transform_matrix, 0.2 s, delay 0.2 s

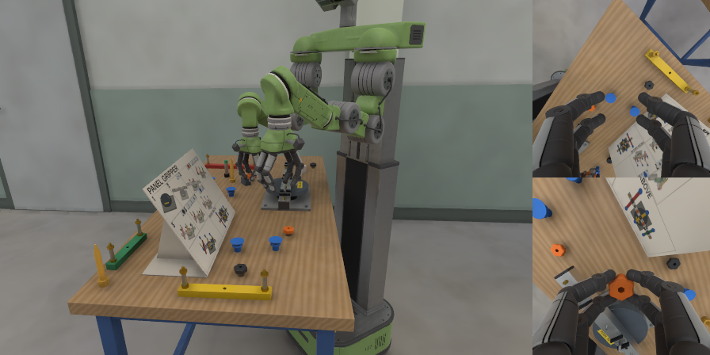R 463 13 173, 0 0 -100, 43 -90 0, 14, tips 19 -15 145, 18 15 145, -18 14 145, -18 -14 145. L 537 338 260, 0 0 -100, 100 7 0, 46, tips 18 31 146, 18 -31 146, -18 -31 146, -18 31 146. Base. Camera 967 1062 572, -45 -83 -33, -88 48 -2
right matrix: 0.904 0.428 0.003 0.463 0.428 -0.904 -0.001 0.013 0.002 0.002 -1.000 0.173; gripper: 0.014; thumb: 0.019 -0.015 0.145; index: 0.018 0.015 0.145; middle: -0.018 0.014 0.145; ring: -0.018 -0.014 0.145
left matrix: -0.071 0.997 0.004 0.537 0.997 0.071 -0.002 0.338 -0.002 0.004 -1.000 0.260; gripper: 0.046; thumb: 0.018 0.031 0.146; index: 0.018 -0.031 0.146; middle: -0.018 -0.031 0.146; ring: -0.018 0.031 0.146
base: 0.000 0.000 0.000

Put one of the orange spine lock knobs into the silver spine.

right matrix: 0.904 0.428 0.003 0.465 0.428 -0.904 -0.001 0.013 0.002 0.002 -1.000 0.172; gripper: 0.000; thumb: 0.017 -0.001 0.139; index: 0.020 -0.006 0.136; middle: -0.015 -0.005 0.137; ring: -0.016 0.006 0.136
left matrix: -0.071 0.997 0.004 0.540 0.997 0.071 -0.002 0.339 -0.002 0.004 -1.000 0.259; index: 0.018 -0.031 0.147; middle: -0.018 -0.031 0.147; ring: -0.018 0.031 0.147
base: -0.014 -0.002 0.000
